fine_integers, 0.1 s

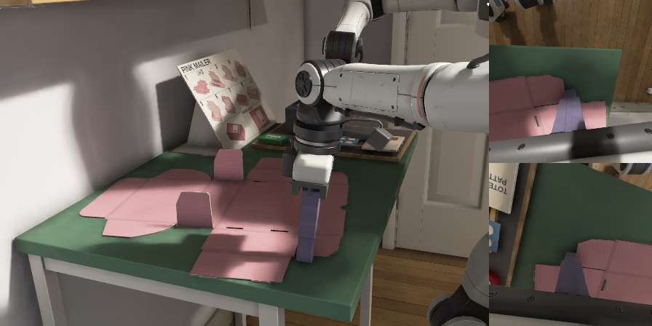R 414 -161 813, 10 -2 -99, 14 99 -1, 0. L 470 219 813, 10 0 -99, 14 99 1, 0. Camera 481 904 1200, 10 -94 -33, -99 -9 -5
41411,-16052,81340,2176,30337,-270,0,47008,21950,81334,2096,30306,62,0

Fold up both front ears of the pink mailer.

41470,-15513,82436,2133,30302,-82,0,46967,21401,82468,2155,30293,-107,30
